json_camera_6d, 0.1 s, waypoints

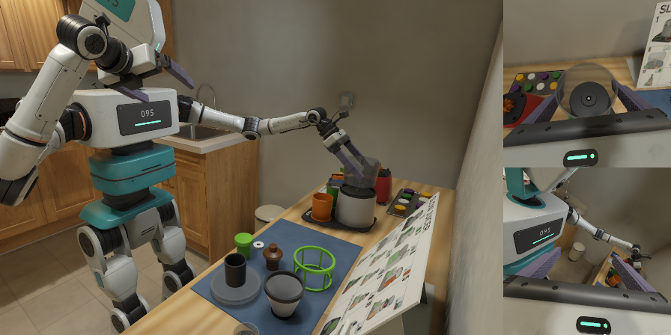R -227 -204 732, 28 10 96, 94 -22 -25, 128. L 397 11 976, 61 78 -15, -54 27 -80, 119. Base. Camera 531, 1 -95 -33
{"right": {"position": [-0.227, -0.204, 0.732], "rotation": [-0.180, -0.971, 0.155, 0.943, -0.215, -0.252], "gripper": 0.128}, "left": {"position": [0.397, 0.011, 0.976], "rotation": [0.583, -0.569, -0.580, -0.536, 0.266, -0.801], "gripper": 0.119}, "base": [0.000, 0.000, 0.000]}

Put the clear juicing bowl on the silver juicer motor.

{"right": {"position": [-0.226, -0.205, 0.732], "rotation": [-0.180, -0.971, 0.155, 0.943, -0.215, -0.252], "gripper": 0.128}, "left": {"position": [0.397, 0.031, 0.983], "rotation": [0.583, -0.569, -0.580, -0.536, 0.267, -0.801], "gripper": 0.113}, "base": [0.000, 0.000, 0.000]}
